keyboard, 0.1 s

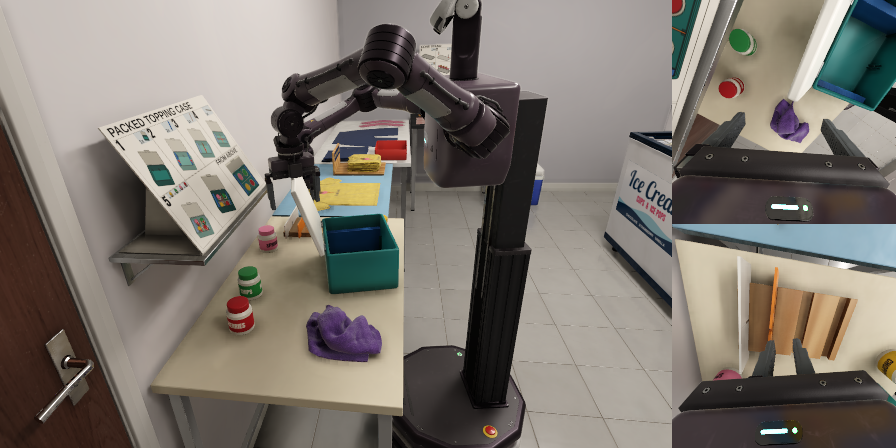R -147 617 1514, 1 100 -1, 100 -1 8, 25. L -130 394 991, 0 100 0, 94 0 35, 110. Base. Camera 736, -2 43 90, 100 5 0

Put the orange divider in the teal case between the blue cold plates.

R> a6 f3 w5 e3
